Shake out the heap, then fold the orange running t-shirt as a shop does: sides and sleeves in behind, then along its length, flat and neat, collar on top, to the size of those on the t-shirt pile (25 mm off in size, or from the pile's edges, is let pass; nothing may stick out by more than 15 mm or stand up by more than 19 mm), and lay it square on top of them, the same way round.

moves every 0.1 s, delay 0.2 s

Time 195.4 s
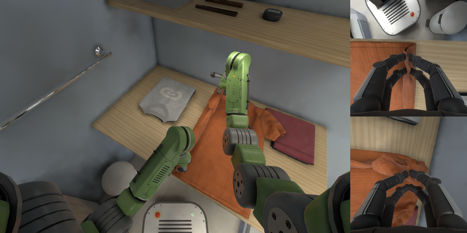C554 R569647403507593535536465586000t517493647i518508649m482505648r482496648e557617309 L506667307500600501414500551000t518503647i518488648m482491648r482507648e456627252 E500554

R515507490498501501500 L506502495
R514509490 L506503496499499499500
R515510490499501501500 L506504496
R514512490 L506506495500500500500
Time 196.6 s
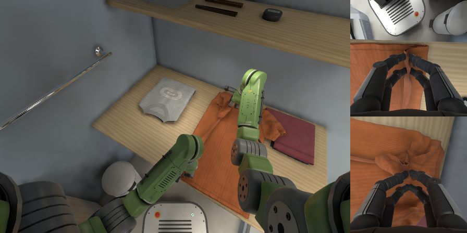C554 R586665393503595530541471587000t517494647i518508649m482505648r482496648e565625301 L513675303500600500414500550000t518503647i518488648m482491648r482507648e458632253 E500554

R506518495500500501500 L501508498
R505519496501500501500 L500508498
R504518497501500501500 L500507498
R503516497 L500505499
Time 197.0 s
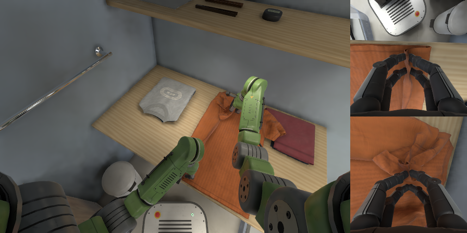C554 R589673391501595531542472586000t517494647i518508649m482505648r482496648e566627299 L514678303500600500414500550000t518503647i518488648m482491648r482507648e458633253 E500554

R501512497 L500504499
R500508498 L499503499
L499502499
R500500499
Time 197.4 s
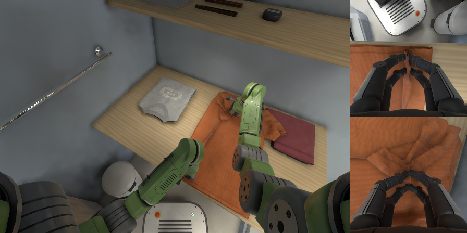C554 R590679390501595531542472586000t517494647i518508649m482505648r482496648e566628298 L514680303500600500414500550000t518503647i518488648m482491648r482507648e458634253 E500554

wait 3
Rt501534476i500450457m500452458r500548458 Lt500467475i500550461m500549459r500452459
Rt501522485i500463473m500466474r500534474 Lt500479485i500537476m500536475r500465475
Rt501499496i500493492m500496493r500504493 Lt500503496i500510493m500507493r500494493
Rt501484500i500514498m500517499r500482499 Lt500519500i500490499m500487499r500515499
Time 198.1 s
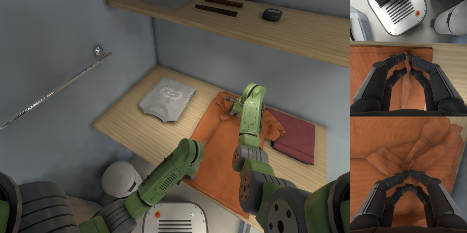C554 R590679390501595531542472586000t517494646i518508649m482505648r482496648e566628298 L514681303500600500414500550000t518504647i518488647m482491648r482507648e457634253 E500554

Rt501482501i500518499m500519500r500481500 Lt500520500i500485500m500483499r500518499
Rt501483502i500520501 Lt500519502i500481502m500481501r500520501
Rt500494501i500509501 Lt500506501i500491501m500491501r500510501
Ri500502500m500503500 Li500498500m500498500r500502500
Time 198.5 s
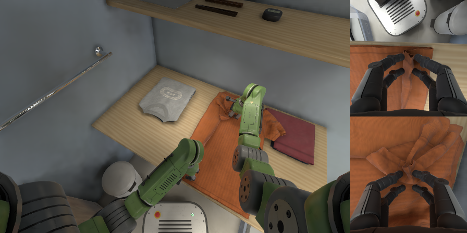C554 R590679390501595531542472586030t518476646i518522646m482521647r482479647e566628298 L514681303500600500414500550031t518525646i518478646m482477646r482522646e457634253 E500554

Rt500502500 Lt500497500m500502500
Lr500498500
Li500501500
hold
hold
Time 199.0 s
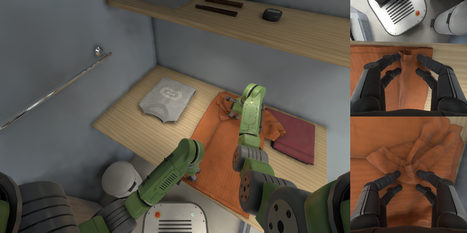C554 R590679390501595531542472586033t518476647i518525647m482524647r482476647e566628298 L514681303500600500414500550032t518524647i518476646m482476646r482524646e457634253 E500554

R501495498 L501496498
R502491497 L502491498
R505487496 L503487497
R506484495 L503483497
R508479494499498500500 L502480498
R509476493499496499500 L501479499
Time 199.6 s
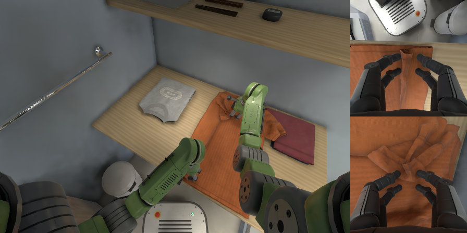C554 R592675389501595531542472586033t518476647i518525647m482524647r482476647e567628297 L515677302500600500414500550032t518524647i518476646m482476646r482524646e458632253 E500554

R509475493498495497500 L500480501
R508476492497494496500e502495505 L500481503e504485504
R508476491497494496500e504493504 L500481505
R508476490497494497500 L500481506
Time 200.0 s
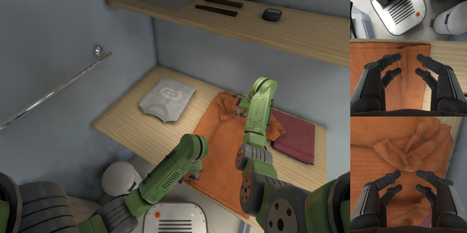C554 R596666387502596529536472589033t518476647i518525647m482524647r482476647e569626299 L516668303500600500414500550032t518524647i518476646m482476646r482524646e460628255 E500554

R507476490497493497500e503495503 L500482509e505481506
R507477490498493496500e503500504 L499484510e504481506
R507479490498494496500 L498485511
R505482491497495497500 L497488510
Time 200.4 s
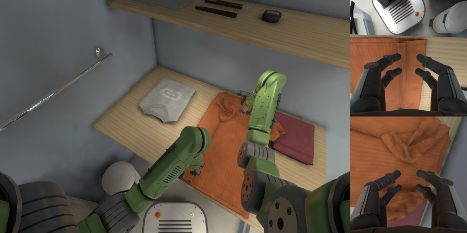C554 R599657383504597526525474593033t518476647i518525647m482524647r482476647e571625300 L516662306500600500414500550032t518524647i518476646m482476646r482524646e462621257 E500554

R503485493498496498500 L497491509
R502490494499497499500 L497494506
R501495496 L498496503
R500497498
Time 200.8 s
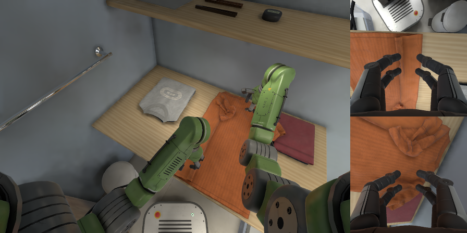C554 R602650380506597524518475595033t518476647i518525647m482524647r482476647e572623300 L516657310500600500414500550032t518524647i518476646m482476646r482524646e463617259 E500554

Re499490499
hold
hold
R497500500499498499500
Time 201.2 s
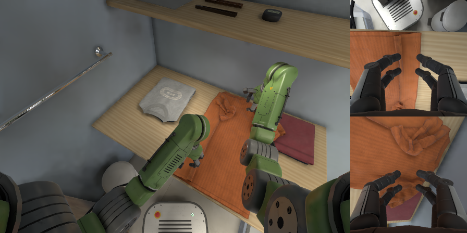C554 R602649379506597524517476595033t518476647i518525647m482524647r482476647e572623300 L515656311500600500414500550032t518524647i518476646m482476646r482524646e463617259 E500554

R495500501499495499500
R493501502499492498500
R491501502499489497500
R489502503499486497500
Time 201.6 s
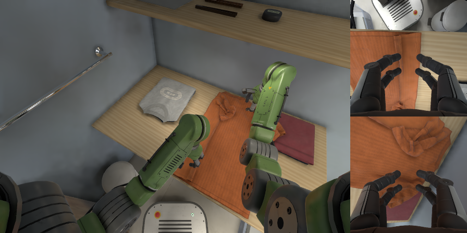C554 R601649380506597523510477597033t518476647i518525647m482524647r482476647e572622301 L515656311500600500414500550032t518524647i518476646m482476646r482524646e463617259 E500554

R488503504498484497500
R487503505498484497500
R487502505498484497500
R487502504498484497500
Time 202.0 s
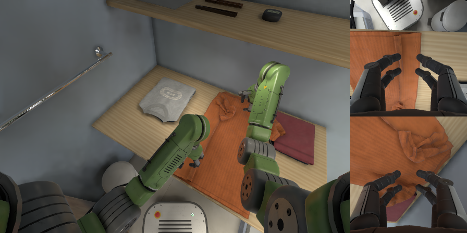C554 R596651382505598521488479597033t518476647i518525647m482524647r482476647e570622302 L515656311500600500414500550032t518524647i518476646m482476646r482524646e463617259 E500554

R488503504498484497500
R487503505499484496500
R487503505499484496500
R487502504498484497500
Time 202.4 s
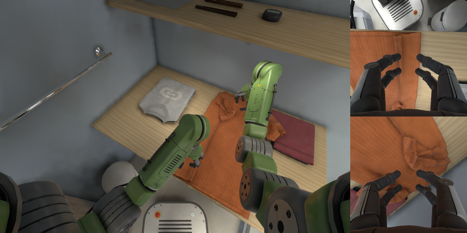C554 R591653384505598520465483592033t518476647i518525647m482524647r482476647e567621304 L515656311500600500414500550032t518524647i518476646m482476646r482524646e463617259 E500554

R487502504498484497500
R488502504498483497500
R488503505498483497500
R487502505499484497500
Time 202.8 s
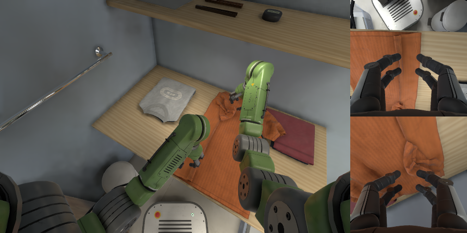C554 R586654386505598518443488581033t518476647i518525647m482524647r482476647e565620305 L515656311500600500414500550032t518524647i518476646m482476646r482524646e463617259 E500554

R487503504499485497500
R489503503498486497500
R491502503498487497500
R493501502499490498500
